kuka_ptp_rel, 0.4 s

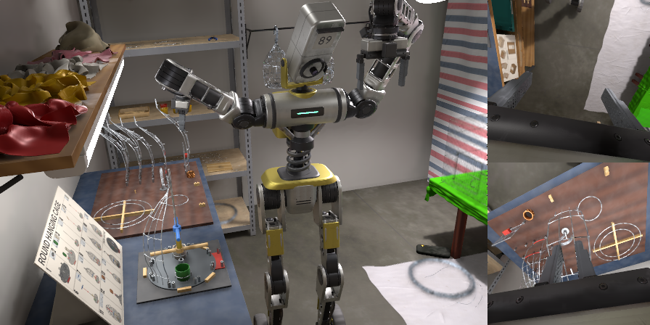R joints 147 48 31 127 -114 -78 -97, -144 -449 298, -1 -16 -99, 100 -10 0, 21. L joints 159 20 -127 75 -30 105 -139, 379 136 531, 0 0 -100, 0 100 0, 110. Torso joints 484. Base. Camera 1472 -382 791, -92 10 -38, 13 99 -6

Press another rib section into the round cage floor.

R: PTP_REL {A1 0.49, A2 0.26, A3 -0.39, A4 -0.25, A5 0.04, A6 -0.08, A7 -0.16}
R: GRIP(0.0)
L: PTP_REL {A1 0.32, A2 0.17, A3 0.06, A4 0.38, A5 0.08, A6 -0.03, A7 0.19}
SET_base({forward 93.5, left 4.0, turn_left 4.73})
